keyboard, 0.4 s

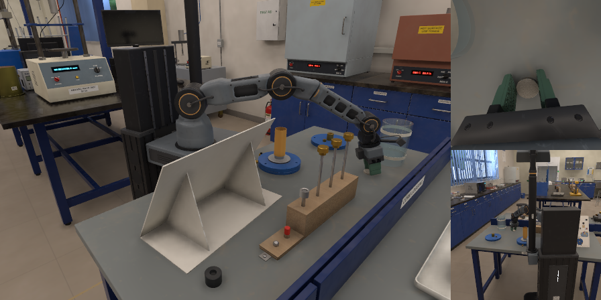R 544 495 945, 27 96 -3, -7 -1 -100, 35. Base. Camera 1334, -1 39 92, 100 3 0

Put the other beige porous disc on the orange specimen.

> a4 r28 w2 x4
